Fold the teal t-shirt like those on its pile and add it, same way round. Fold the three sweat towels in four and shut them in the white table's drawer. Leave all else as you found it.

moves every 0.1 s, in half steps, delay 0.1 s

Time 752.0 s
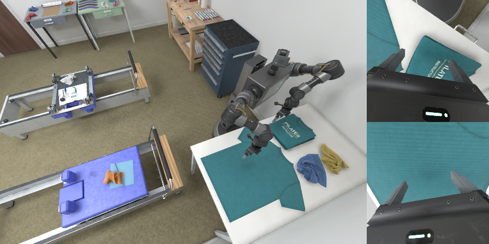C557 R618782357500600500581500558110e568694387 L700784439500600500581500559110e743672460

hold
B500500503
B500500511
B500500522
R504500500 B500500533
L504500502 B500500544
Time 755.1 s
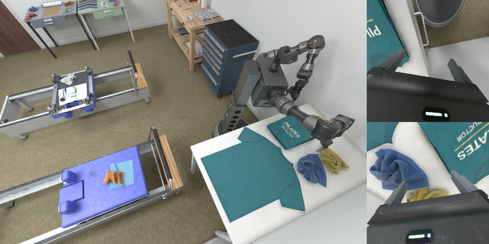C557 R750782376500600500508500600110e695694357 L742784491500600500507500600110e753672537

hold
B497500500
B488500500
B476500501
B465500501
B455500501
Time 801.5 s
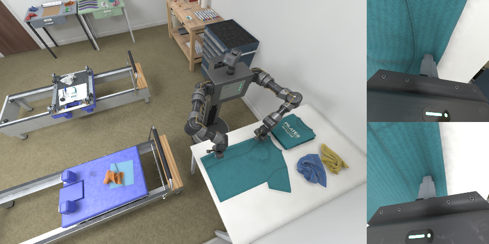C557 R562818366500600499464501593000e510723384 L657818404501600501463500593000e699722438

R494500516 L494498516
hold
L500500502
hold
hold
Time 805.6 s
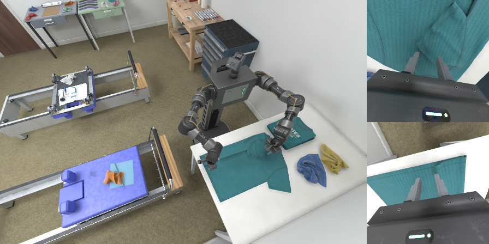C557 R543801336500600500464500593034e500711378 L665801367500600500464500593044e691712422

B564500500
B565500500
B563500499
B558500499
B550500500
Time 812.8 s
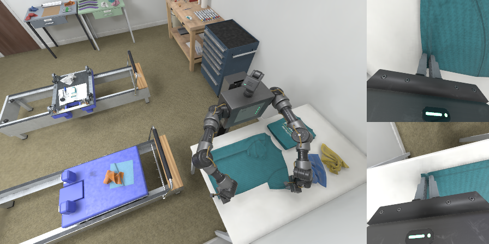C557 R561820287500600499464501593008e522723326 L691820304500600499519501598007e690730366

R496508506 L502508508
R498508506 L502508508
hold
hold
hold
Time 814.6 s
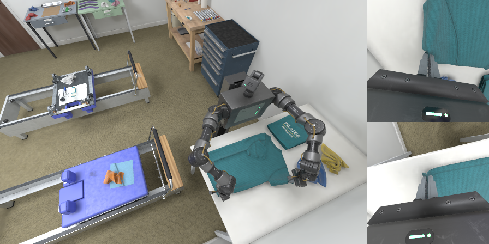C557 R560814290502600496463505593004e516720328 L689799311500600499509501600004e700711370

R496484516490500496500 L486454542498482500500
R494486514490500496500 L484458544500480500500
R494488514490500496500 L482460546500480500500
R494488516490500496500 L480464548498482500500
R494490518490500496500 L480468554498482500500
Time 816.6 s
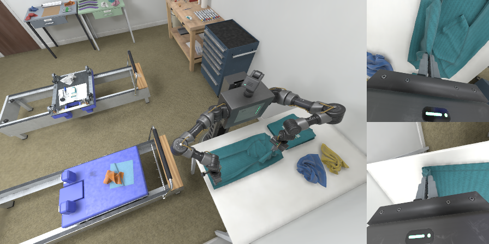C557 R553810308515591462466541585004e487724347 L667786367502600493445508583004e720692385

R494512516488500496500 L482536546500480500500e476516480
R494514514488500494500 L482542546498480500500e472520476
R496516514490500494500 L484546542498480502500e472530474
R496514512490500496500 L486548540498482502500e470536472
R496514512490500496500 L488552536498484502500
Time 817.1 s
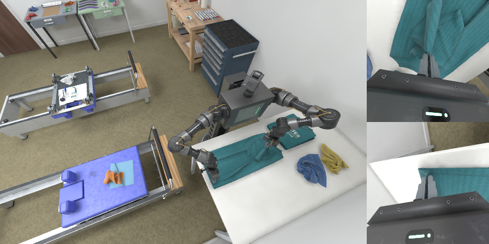C557 R551813312519586453468550580004e481729353 L662796378503600492431508572004e714698379

R496514510492500496500 L490554532498484500500
R496512508494500498500 L488554526498486500500
R496510508494500498500 L490556524500490500500
R498508506 L494546518500492500500
R500506504496500498500 L496536512500494502500
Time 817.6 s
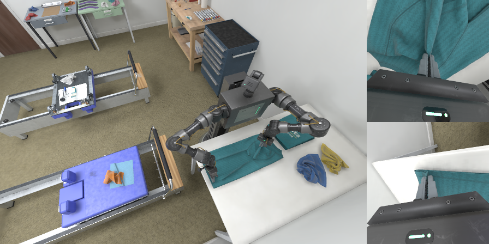C557 R550816314520583448469556577004e478732357 L660811386504600491423509564004e706711372

R500502502 L498518506
L500506502500498500500
hold
hold
hold
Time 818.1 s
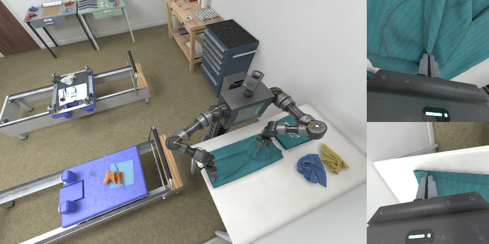C557 R550817315521582447470557576004e477733358 L659814387504600491422509562004e704716370

hold
hold
L502498502
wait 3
R502496500512500504510 L502498498502500502510
R504490500524500510524 L504496498506500504524
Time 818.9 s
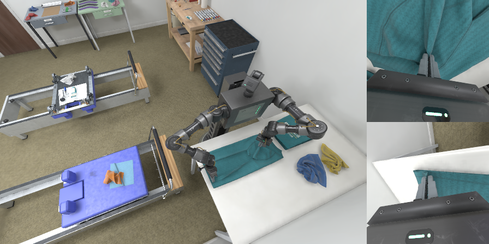C557 R550817315521582447470557576004e477733358 L659814387504600491422509562004e704716370

R504486496532500514500e550456440 L508496494512500504500
R502486496536502516520 L512496492516500506519
R502486494538502516500 L514492490516500512500
R502490494538500514506 L514490490514500518512
R504494492536500514500 L516490490514500520500
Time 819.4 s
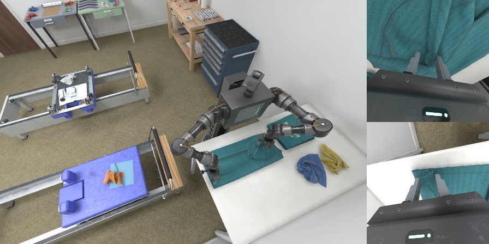C557 R551814314511595471465531588037e488724346 L661812385498600501422498562039e716716375

R506498492536500514500 L514492490514500518500
R504502492534500514500 L510496492512500516500
R504506494532500514500 L506500494510500514500
R504506498528500512500 L502502498508500510500
R504504500524500508500 L500502500
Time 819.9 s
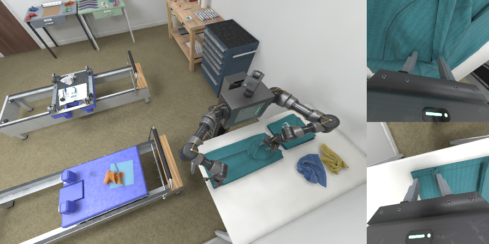C557 R552814312499600502463498593043e503720335 L665811383483598512424479561051e732719384

R502502500514500504500
L498500500500500500500
hold
L500500500
hold
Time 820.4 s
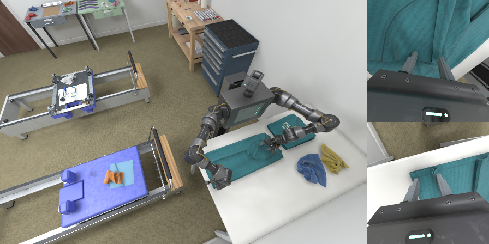C557 R552815312495599513464486592043e509720331 L664811383481597514424476561051e733720385

hold
hold
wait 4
R498504504e500496500 L490504498e488494492
R494510508 L478508494e482502484
R492510514 L472510496e474508480
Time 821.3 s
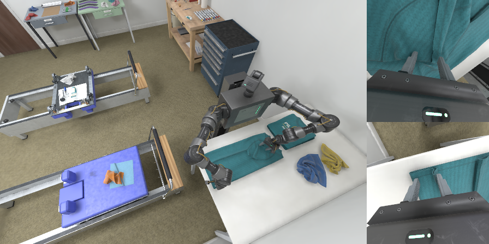C557 R552815312495599513464486592043e509720332 L664812383481597514424476561051e732720385

R492508520500502500500 L472510504
R490504528 L474506512
R488502532 L474504520
R488500532 L476500522
R488500532 L474500522
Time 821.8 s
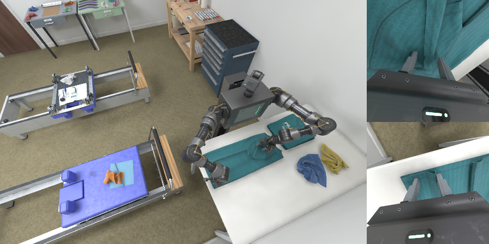C557 R550817318495599513464486592043e505720334 L657814384481597514424476561051e726722380

R488502534 L474500520
R488502534 L474502522
R488502534 L476502522
R488498532 L476498522
R490484526 L482488516
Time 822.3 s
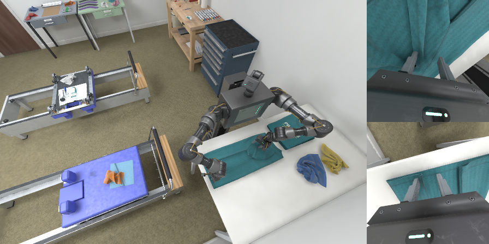C557 R547817326495599513464486592043e500721337 L650814390481597514424476561051e720723376

R498468518498500500500 L490474510
R514448518492500498500 L498458502494500492500
R526436520488498496500e492462512 L502450500488500484500
R518456514 L502466500490500486500
R506484508498500498500 L500486500
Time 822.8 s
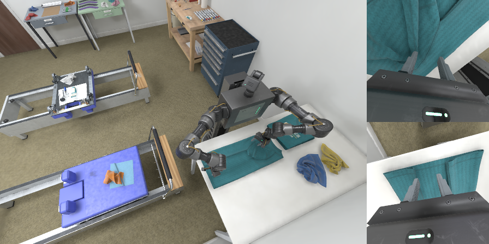C557 R548807332497600507464492593043e496717340 L648806392486599510423483562051e713714374

hold
R502500498500500500500
hold
hold
L498500502
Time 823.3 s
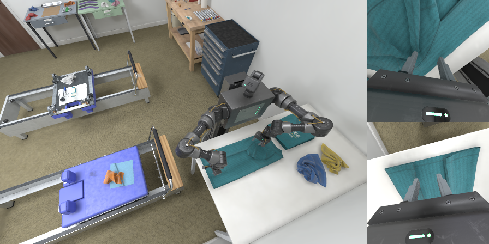C557 R549805333497600506464493593043e496715341 L648804391489599508423486562051e710712373

L498500502
R502498500
hold
hold
hold
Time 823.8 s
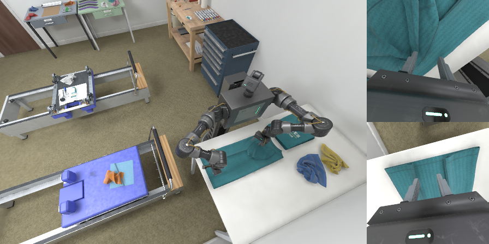C557 R549805333497600506464493593043e496715341 L648804392489599508423486562051e710712373

B500500504
B500500515
R500500500 B500500531
R504500500 B500500547
L504500502 B500500559
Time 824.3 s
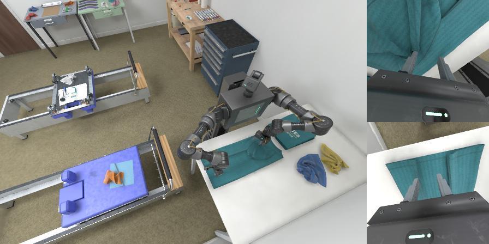C557 R554805330497600506460493591043e500715336 L650804394489599508420486559051e713712378

L504500502 B500500568
R502498500 B500500573
B500500573
B500500569
R500500500 B500500560
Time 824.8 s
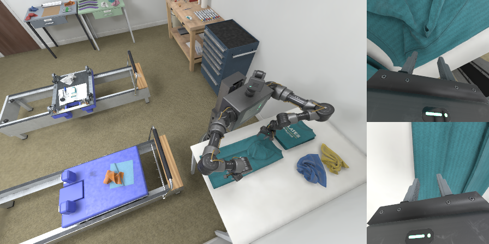C557 R586805321496600505439493579043e532715314 L664804406487599505408486538051e729712405

B500500549
B500500534
R496500500 B500500518
hold
R496500500 L498500498
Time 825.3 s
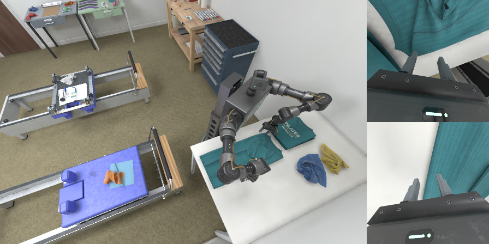C557 R607805319495600504427493568043e555715304 L671804415486599503404486523051e735712425

L498500498
hold
R500500500
hold
hold
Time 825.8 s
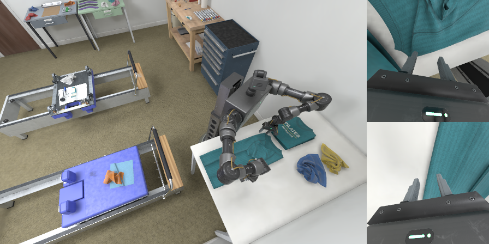C557 R606805319495600504427493568043e555715304 L670804415486599503404486523051e735712425

hold
hold
R504500502 L502500498
R518498510500494500500 L510498484500496498500
R536498522498488498500 L522496468500490496497
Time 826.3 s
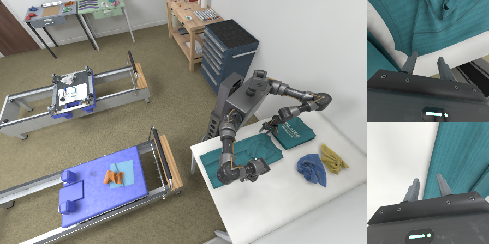C557 R607805320495600504427493568043e555715304 L671804414486599503404486523051e735712425

R556498538498480496500 L536494446500484494500
R572498550498474496500 L544494432500480492500
R580496556498470496500 L548494426498476490500
R578498560498470496500e610484504 L546496428498476488497
R576498562498470496500 L542496430498476488500
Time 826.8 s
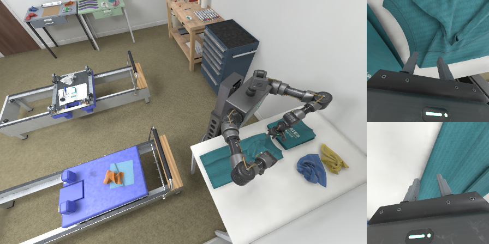C557 R623804331497600502414497551043e574713302 L681803399493600501400493506045e735710426

R572498564498470496500 L536498432500476490500
R570500568500470496500 L534498436500478492500
R566500572500468496500 L532500438498480494500e480496482
R562500574500468498500 L530502438498482496500e480498482
R558500578500468500497 L528504438498484498497
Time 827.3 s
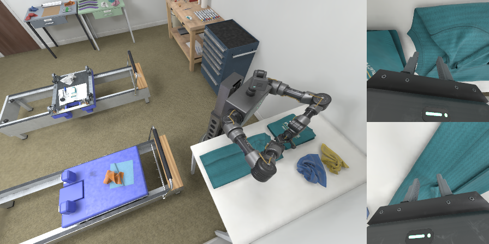C557 R641804349500600500403500526043e602711307 L690803382500600500401500486045e730708421

R552502582500468500497e600498546 L524504442500484500500
R550502584500468500500e598494554 L524504444500484500500
R550504584500468500500 L520506450498484500500
R548504584500468500500 L516506460498484500500
R548502586502470498500 L512506472498484500500
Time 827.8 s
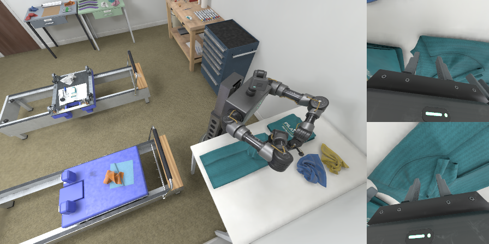C557 R655805370499600499400499497040e628710320 L696804368500600500404500472042e726711416

R548502584502472498500 L508508482500486500497
R550504586500476500500 L502508492
R548508584500482500500 L500508498
R550508586500486500500e562502576 L500510500
R550508582500488500500 L500510500
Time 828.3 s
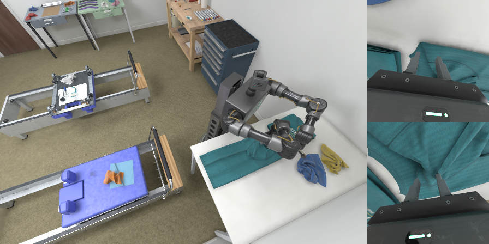C557 R666806390500600500403499477040e648712339 L698806364500600501407500465039e724713414

R550510582500488498500 L500512500
R546512580502488498500 L500512500
R536510566500490500500 L500510500
R526506550500492500500 L500506500
R514504526
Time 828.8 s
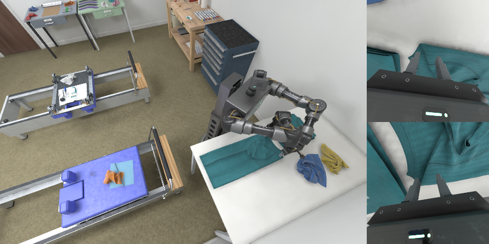C557 R678809412499600499406499466040e660715359 L698809364500600500406500465039e724715414

L498502500
R500500500
hold
hold
hold
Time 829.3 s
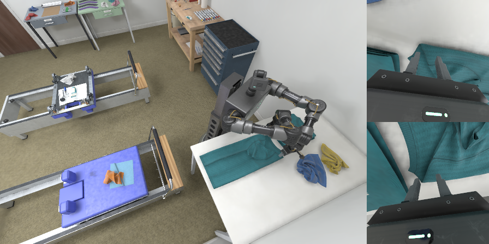C557 R680809414500600500406500465040e662716362 L698810364500600500406500465039e724716414

R498502500 L500500500500500500503
R498506500 L500506498
R496510502 L498510498
R496512502 L498510500
R496510502 L498510500
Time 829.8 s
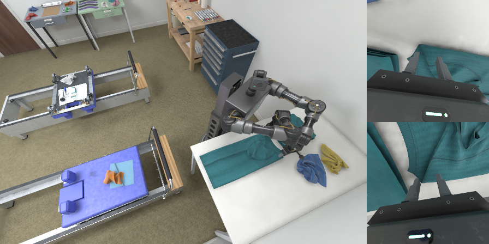C557 R679811415500600500406500465040e662716362 L698811364500600500406500465042e724716414

R496510504 L498510498498500498500
R494510504500498500503 L498510498
R494510504 L498510498
R496510502 L498512498
R496512502 L500512498
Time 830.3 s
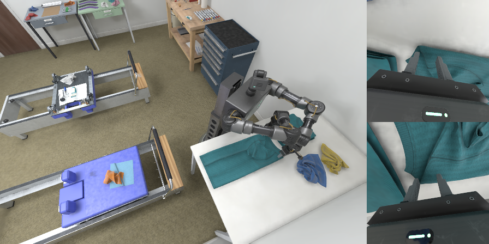C557 R678814415500600500407500464043e662719363 L697813364500600500406500465042e723718413

R496512502 L500510498
R496510504 L498510498
R496510504 L498510500
R498510502 L498510500500498500500
R500512500 L500512500
